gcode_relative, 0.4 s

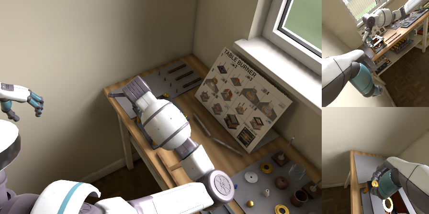R 714 -210 132, 0 1 -100, 100 6 0, 16, tips 20 39 153, 35 77 155, 8 75 153. L 500 177 256, 1 0 -100, -50 86 -1, 58, tips 21 -19 153, 30 -97 154, 6 -97 155. Base. Camera -123 -447 1100, 66 10 -75, 15 -99 0

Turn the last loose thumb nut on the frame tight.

T1 G91 G1 X-0.2 Y0.0 Z0.2 A0.1 B-0.1 C-12.2 S19.5
T1 M100 (thumb) -2.5 -10.3 2.4
T1 M100 (index) 1.3 5.7 1.2
T1 M100 (middle) -0.3 5.3 1.2
T2 G91 G1 X0.0 Y0.0 Z0.0 A0.0 B0.0 C0.0 S57.7
